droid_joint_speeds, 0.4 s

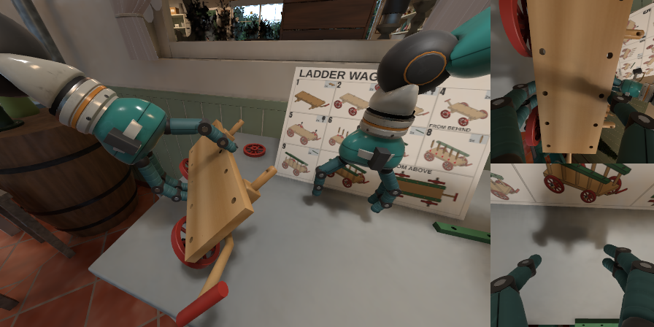R joints 81 62 -94 105 -99 62 -7, 425 -228 795, 0 1 -100, -34 -94 -1, 94, tips 0 -56 145, 12 55 147, -12 55 147. L joints 56 60 -60 115 -97 42 -21, 420 52 879, 15 -69 -71, 15 -69 71, 98, tips 0 59 146, 12 -56 147, -12 -56 147. Torso joints 479. Base. Head -3 36. Camera 196 -5 1050, 81 -4 -58, -5 -100 0

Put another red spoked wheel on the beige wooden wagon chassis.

[0.00, -0.01, 0.00, -0.01, 0.00, 0.00, 0.00, 0.25, 0.000, 0.000, 0.000, 0.000, 0.000, 0.000, 0.000, 0.000, 0.000, 0.00, 0.00, 0.00, -0.01, 0.01, 0.00, -0.01, 0.34, 0.000, 0.000, 0.000, 0.000, 0.000, 0.000, 0.000, 0.000, 0.000, 0.000, 0.008, -0.002, 0.076, 0.00, 0.00]
